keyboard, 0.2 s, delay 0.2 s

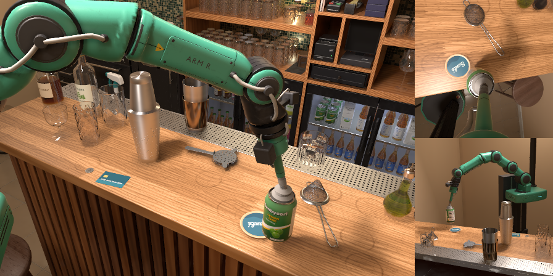R 163 480 553, 29 96 6, 81 -21 -54, 0. Camera 631, 0 52 85, 100 0 0

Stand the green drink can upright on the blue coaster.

> a10 f4 w20 q2
